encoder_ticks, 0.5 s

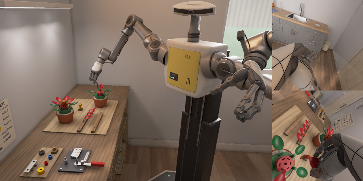R joints 55 124 -123 99 25 30 20, 282 -748 239, 15 -33 -93, 78 61 -9, 16, tips 15 29 135, 25 75 136, 6 47 125, -12 65 133. L joints 2 75 48 130 -113 100 -72, 457 450 548, 68 -37 -63, -37 -92 13, 104, tips 9 10 133, 25 -112 135, 6 -113 135, -11 -113 131. Torso joints 826. Base. Camera 986 729 785, -56 -74 -37, -80 60 2
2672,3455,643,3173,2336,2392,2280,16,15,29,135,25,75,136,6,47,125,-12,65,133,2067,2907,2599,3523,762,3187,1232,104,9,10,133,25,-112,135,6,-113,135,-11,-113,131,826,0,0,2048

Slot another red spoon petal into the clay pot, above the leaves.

2693,3468,605,3166,2422,2353,2279,2,16,32,135,25,73,136,6,48,125,-12,65,132,2067,2907,2597,3523,762,3186,1232,104,9,10,133,25,-112,135,6,-113,135,-11,-113,131,826,0,0,2048
